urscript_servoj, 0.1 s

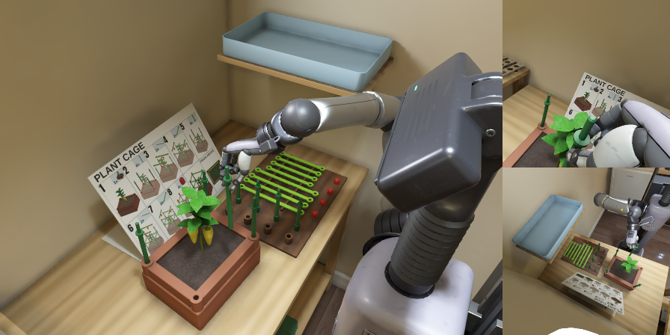R joints 129 66 86 130 -87 -69 84, 416 -73 1129, 5 47 -88, 100 -10 0, 1, tips 13 29 104, 13 49 105, 6 37 61, -9 31 54. Torso joints 737. Base. Camera 87 392 1657, 39 -65 -65, -85 -52 1
servoj([2.2436, 1.1573, 1.5077, 2.2682, -1.5205, -1.2130, 1.4710])
rq_move(252)
set_thumb([0.013, 0.029, 0.104])
set_index([0.013, 0.049, 0.105])
set_middle([0.006, 0.037, 0.061])
set_ring([-0.009, 0.031, 0.054])
set_torso([0.737])
set_base([0.000, 0.000, 0.0000])

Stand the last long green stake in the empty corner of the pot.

servoj([2.2139, 0.9650, 1.4761, 2.2621, -1.5955, -1.1246, 1.6032])
rq_move(255)
set_thumb([0.013, 0.034, 0.103])
set_index([0.014, 0.044, 0.104])
set_ring([-0.009, 0.030, 0.054])
